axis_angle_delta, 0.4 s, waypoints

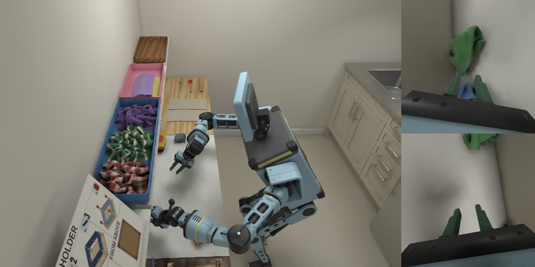R 598 -52 106, 60 6 -80, 80 -8 60, 34. L 728 250 73, 69 -42 -59, -52 27 -81, 31. Base. Camera 532 1171 1348, -5 -78 -62, -100 5 2

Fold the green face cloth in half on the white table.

right position: 0.0 0.0 0.0
left position: 2.4 1.3 -1.3; rotation: -0.11 -0.41 -0.91 9.5; gripper: 2.7
base: 0.0 0.0 0.0
